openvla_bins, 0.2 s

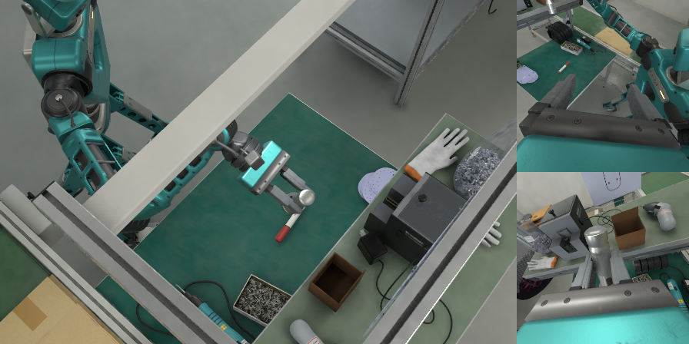R 83 55 1150, 76 63 14, -61 77 -18, 29. L -151 -504 1371, -14 98 10, -98 -15 11, 94. Camera 2269, 0 -44 -90

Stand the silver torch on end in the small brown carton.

124 136 91 103 138 120 0 128 128 128 128 128 128 255
